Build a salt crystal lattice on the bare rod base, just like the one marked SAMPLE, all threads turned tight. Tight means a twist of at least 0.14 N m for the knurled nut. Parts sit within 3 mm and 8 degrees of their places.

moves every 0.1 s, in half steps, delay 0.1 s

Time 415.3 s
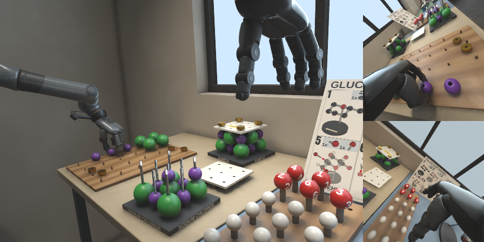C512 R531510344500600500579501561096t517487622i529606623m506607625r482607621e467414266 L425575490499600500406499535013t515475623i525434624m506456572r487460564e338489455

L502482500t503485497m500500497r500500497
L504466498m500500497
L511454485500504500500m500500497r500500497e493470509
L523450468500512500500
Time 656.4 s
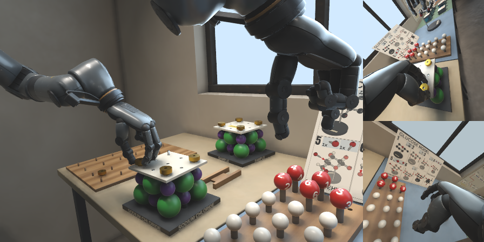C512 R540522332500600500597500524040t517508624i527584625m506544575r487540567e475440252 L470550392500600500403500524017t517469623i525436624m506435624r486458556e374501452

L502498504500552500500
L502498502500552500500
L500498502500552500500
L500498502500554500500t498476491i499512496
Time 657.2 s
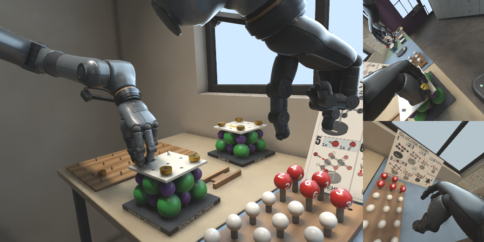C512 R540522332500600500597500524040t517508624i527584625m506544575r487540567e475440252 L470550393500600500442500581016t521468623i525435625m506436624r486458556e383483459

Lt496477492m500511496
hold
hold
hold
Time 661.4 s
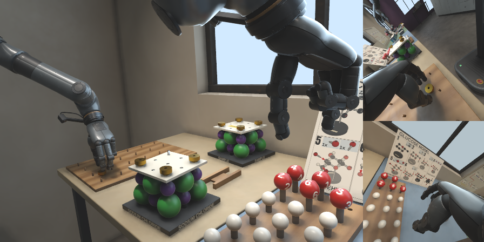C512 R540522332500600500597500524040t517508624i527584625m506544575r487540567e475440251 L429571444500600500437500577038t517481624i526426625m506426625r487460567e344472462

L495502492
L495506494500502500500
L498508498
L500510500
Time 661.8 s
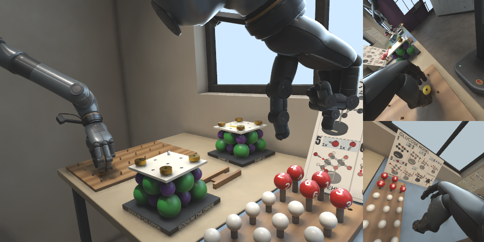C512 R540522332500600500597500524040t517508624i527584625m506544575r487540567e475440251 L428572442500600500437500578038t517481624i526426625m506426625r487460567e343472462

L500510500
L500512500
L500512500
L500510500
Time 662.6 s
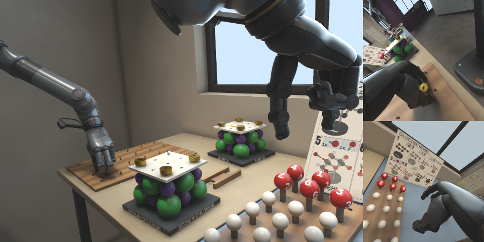C512 R540522332500600500597500524040t517508624i527584625m506544575r487540567e475440252 L428576443500600500437500578037t517481624i526426625m506426625r487460567e344475461

hold
Lt500499500
hold
hold
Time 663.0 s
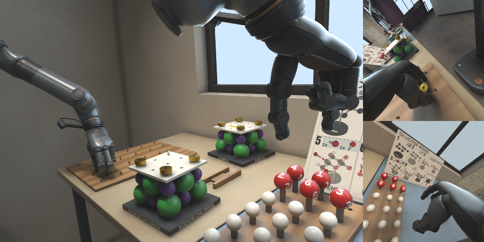C512 R540522332500600500597500524040t517508624i527584625m506544575r487540567e475440252 L428576443500600500437500578037t517480624i526426625m506426625r487460567e344475461

hold
Lt500495500i499505500m500506500
hold
L500498498t500494500i499506500m500506500
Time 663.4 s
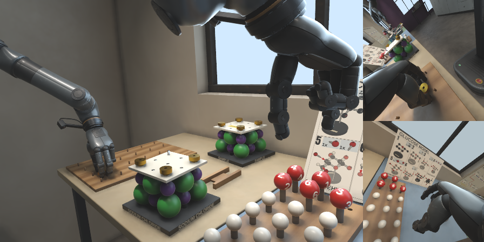C512 R540522332500600500597500524040t517508624i527584625m506544575r487540567e475440251 L428576443500600500437500578033t517479624i526429625m506429625r487460567e344475461

Lt500495500i499506500m500506500
L500500500t500495500i499506500m500506500
Lt500496500i499506500m500506500
Lt499500500i499506500m500501500
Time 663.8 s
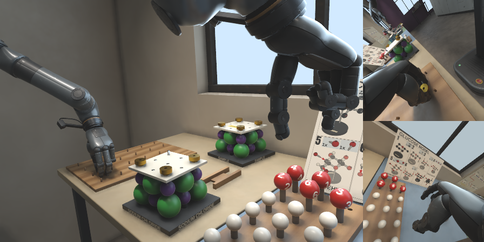C512 R540522332500600500597500524040t517508624i527584625m506544575r487540567e475440251 L428575442500600500437500578021t517473624i525436625m506436625r487460567e344475461

Lt500497499i500502499m500502499
Lt500492498i500502499m500504498r500500499
Lt501488497i500503498m500505497r500500497
Lt501491498i500503499m500504498
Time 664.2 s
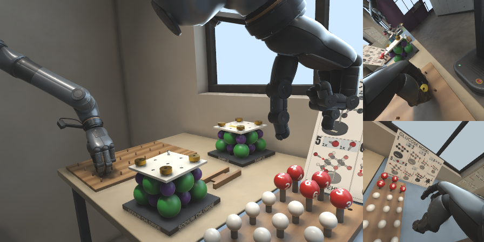C512 R540522332500600500597500524040t517508624i527584625m506544575r487540567e475440251 L428575443500600500437500578019t517473624i525438625m506437625r487460566e344475461

Lr500500497
Lr500500497
Lr500500497
hold
Lr500500497
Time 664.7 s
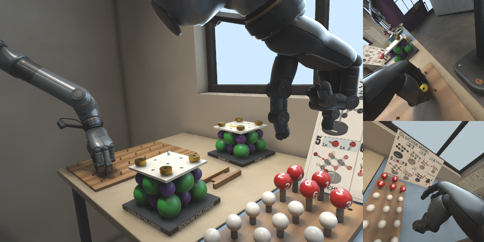C512 R540522332500600500597500524040t517508624i527584625m506544575r487540567e475440251 L428575443500600500437500578019t517472624i525438625m506437625r487460561e344475461

hold
hold
L500482500r500499499
L504466498500498500500
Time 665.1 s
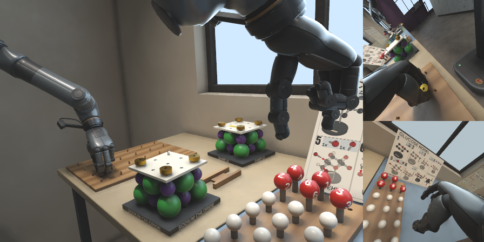C512 R540522332500600500597500524040t517508624i527584625m506544575r487540567e475440251 L428575442500600500437500578019t517472624i525438625m506437625r487460559e344475461

L519456488500492500500
L536454477500486500500r500499499
L557456467500478500500
L575460457498470500500
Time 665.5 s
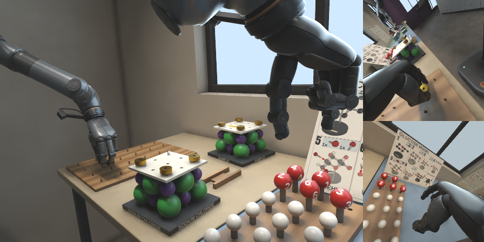C512 R540522332500600500597500524040t517508624i527584625m506544575r487540567e475440252 L433566439500600500431500573019t517472624i525438625m506437625r487458558e344471462

L582462453498468500500
L582462451500468500500t501490498i500504499m500505499r500499499
L582462449500468500500t501489497m500506498
L582462449500468500500i500505499
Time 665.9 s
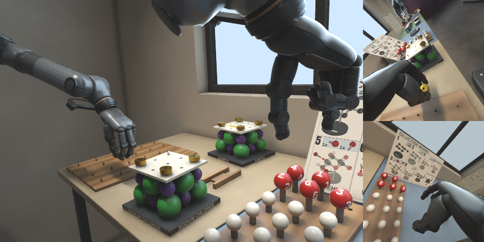C512 R540522332500600500597500524040t517508624i527584625m506544575r487540567e475440252 L451558429499600500416500555018t517472624i525437625m506436625r486457557e351474463

L582462451500468500500
L582462451500466498500
L582462453502466498500
L580464453502468500500
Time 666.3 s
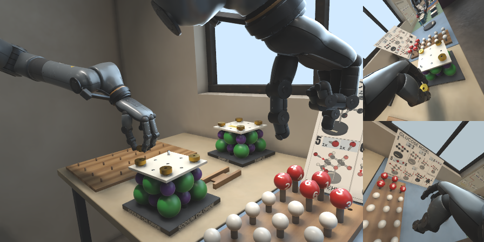C512 R540522332500600500597500524040t517508624i527584625m506544575r487540567e475440251 L468550419500600499406500533018t517472623i525438625m506437625r486457556e362484462

L574466455500468500500
L565472460500472500500
L546492472502482498500
L525510486502492498500e527512488
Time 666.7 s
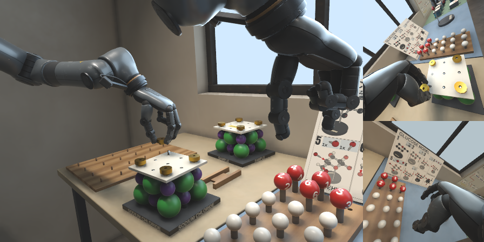C512 R540522332500600500597500524040t517508624i527584625m506544575r487540567e475440251 L484543410499600499401500512018t517472623i525438625m506437625r486457556e378493456

L508514495
hold
hold
hold
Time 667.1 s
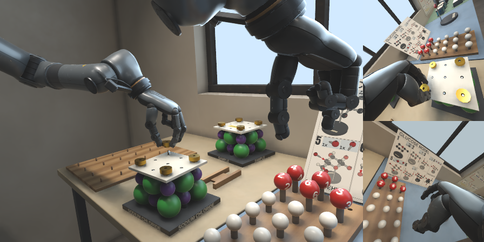C512 R540522332500600500597500524040t517508624i527584625m506544575r487540567e475440251 L486545409500600500400500510018t517472623i525438625m506437625r486457556e382494455

hold
L502502500
L502504500
L502506500
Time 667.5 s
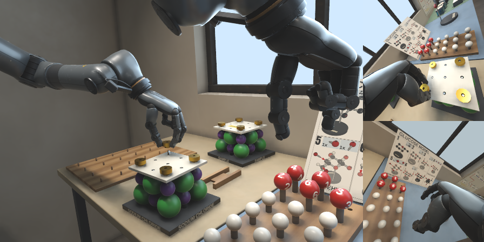C512 R540522332500600500597500524040t517508624i527584625m506544575r487540567e475440251 L486545409500600500401500510018t517472623i525438625m506437625r486457556e382495455

L502506498
L500508498
L500508500
L500508500
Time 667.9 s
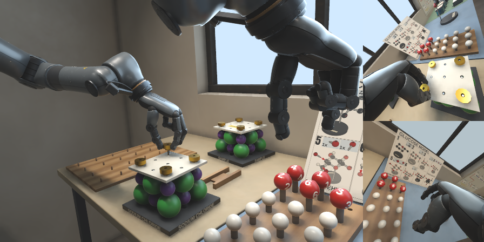C512 R540522332500600500597500524040t517508624i527584625m506544575r487540567e475440251 L486547408500600500400500510018t517472623i525438625m506437625r486457556e382495454

L500506500
L500508500
L500508500
L500508500
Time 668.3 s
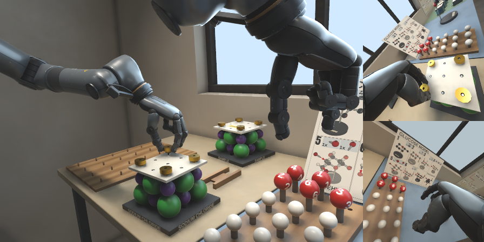C512 R540522332500600500597500524040t517508624i527584625m506544575r487540567e475440251 L486549408500600500401500510018t517472623i525438625m506437625r486457556e382496454

L498508500
L500500500
hold
hold
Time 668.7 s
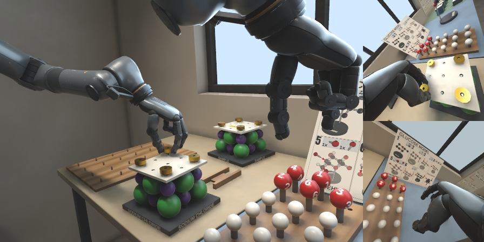C512 R540522332500600500597500524040t517508624i527584625m506544575r487540567e475440251 L486549408500600500401500510018t517472623i525438625m506437625r486457556e382497453

hold
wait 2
L498500502500522500500
L498500502500548502500t502485496i499507497m500508497
L498500502500568502500i499508497
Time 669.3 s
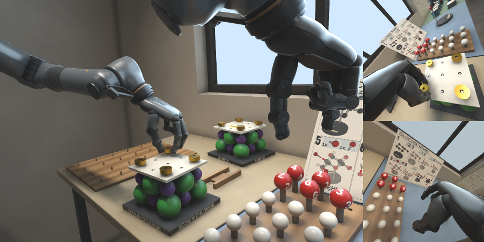C512 R540522332500600500597500524040t517508624i527584625m506544575r487540567e475440251 L486549408500600500402500521018t517472623i525438625m506437625r486457556e382495454

L498500504500580500500t502484496
L498500504498584500500t502483495i499509497m500509496
L500500504500586500500
L500500504500586500500t500483495
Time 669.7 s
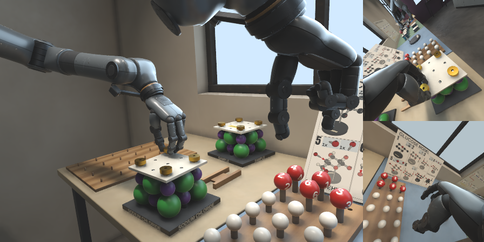C512 R540522332500600500597500524040t517508624i527584625m506544575r487540567e475440251 L486549409499600501430499571017t519471623i525437624m506437625r486457556e388483457

L500498504500596500500m500509497
L502498504498608500500
L502498502498612500500
L504498502500614500500
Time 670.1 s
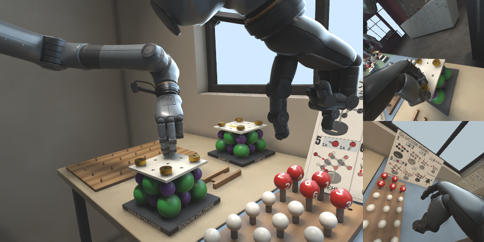C512 R540522332500600500597500524040t517508624i527584625m506544575r487540567e475440251 L486549409500600500496500600017t518471623i525437624m506437625r486457556e401483451

L504500502502614500500
L502500500502612500500t500487497i499508498m500508497e587478412
L502498500502594502500t500494499i500503499m500503499
L502498500502570502500t500500499i500499500m500499500
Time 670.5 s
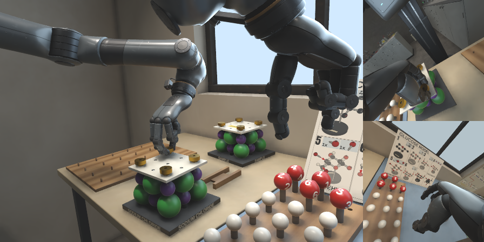C512 R540522332500600500597500524040t517508624i527584625m506544575r487540567e475440252 L486549409501600500570500572017t518471624i525437625m506437625r486457556e420481435

L502500500502522500500t500501500i500499500
L500500500500474500500t500501500i500499500m500498500
L498500500500432500500t499502500i500498500m500498500
L498500500500404500500t500503500i500497500m500497500e440510576
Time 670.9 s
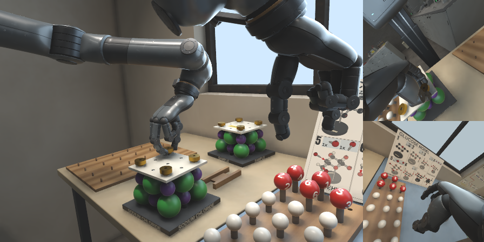C512 R540522332500600500597500524040t517508624i527584625m506544575r487540567e475440252 L486549409500600500572500569022t518473624i525435625m506434625r486457556e423480430

L498500502500392500500t500503500i500497500
L498498500498388500500t500501500
L498498498498386500500i500499500m500498500r500500501e404508575
L498500500500388500500t499500500i500499500r500501505
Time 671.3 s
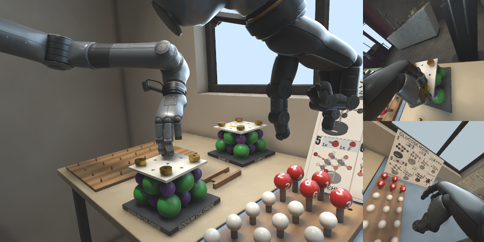C512 R540522332500600500597500524040t517508624i527584625m506544575r487540567e475440251 L486550409500600501501499600027t518476623i525432625m506432625r486457556e408483446

L498500500500396500500m500499499
L498500498498406498500r500501505
L498502496498412498500t499496500i500505500m500505500r500502506e439516519
L497500494500414498500t499495500e442554501
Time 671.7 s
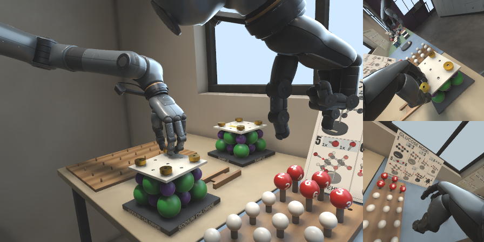C512 R540522332500600500597500524040t517508624i527584625m506544575r487540567e475440251 L486550409499600501433498574028t517476623i526431625m506431624r487458562e392482457

L497500494500412498500i499506500m500505500
L500500498500420498500t500496500i500500499m500500499
L500500500500434498500t501497499i500503499m500504498
L500500502502474498500t502490497i499507498m500508497r500499498
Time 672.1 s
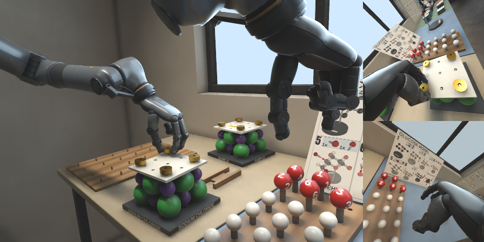C512 R540522332500600500597500524040t517508624i527584625m506544575r487540567e475440251 L486549408499600499403499523021t516472624i525435625m506433625r487460566e382493455

L500500502502522498500t502484495i499511498m500511497r500500497
L500500502502558500500t502484495i499510497
L498500504500578500500t501484495i499510497r500500497
L498500504500588500500t501484495r500500497
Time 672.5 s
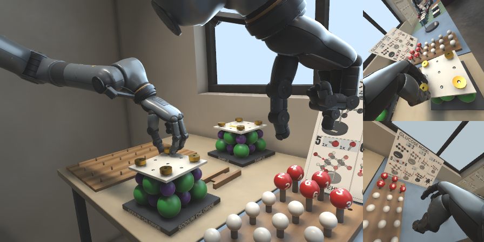C512 R540522332500600500597500524040t517508624i527584625m506544575r487540567e475440251 L486550408500600500409499542017t517470623i525436625m506436625r487460563e383492456

L500500504500590500500
L500498504500590500500r500500497
L502498504500598500500
L502498502500608500500
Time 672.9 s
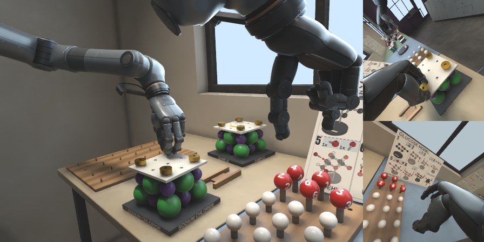C512 R540522332500600500597500524040t517508624i527584625m506544575r487540567e475440251 L485550409500600501454499589017t518470623i525436625m506436625r487460560e392483456

L502498502500614500500t500484495r500499498
L502498500500614500500
L502498500500614500500e597478419
L502498500500614500500t500486496i499509498m500508497r500499499
